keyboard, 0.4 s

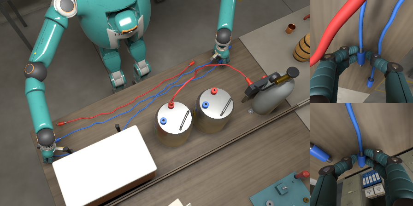R -502 1305 280, -25 96 -10, -1 -11 -99, 12, tips 0 -16 145, 12 13 147, -12 14 147. L 353 1305 799, 14 99 2, -65 7 75, 13, tips 0 16 146, 12 -14 146, -12 -15 148. Base. Camera 2164, 0 92 39, 100 0 0

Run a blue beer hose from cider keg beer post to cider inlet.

R> x12 thumb 0 14 -5 index 0 -8 -4 middle 0 -9 -4 L> x13 thumb 0 -8 -4 index 0 5 -2 middle 0 5 -3
